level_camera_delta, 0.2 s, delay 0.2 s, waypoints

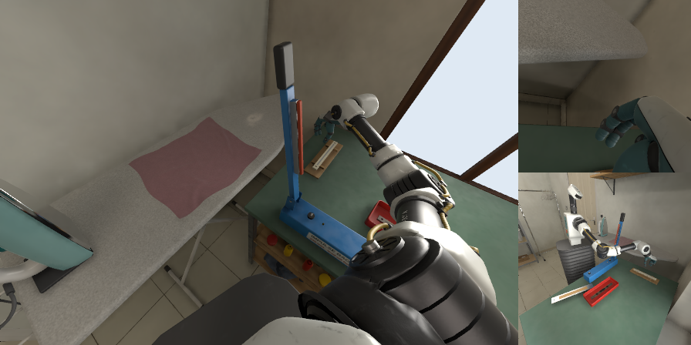R 284 519 637, 0 100 -1, -35 1 94, 36, tips 15 21 124, 24 72 125, 6 72 125, -10 40 66, -21 39 59. Base. Head -33 46. Camera 622, 3 77 64, 100 -4 0

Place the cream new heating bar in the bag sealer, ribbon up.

R531525482501450501499t500501500i500500500m500500500r500500500l500500500 B500500500 E503499
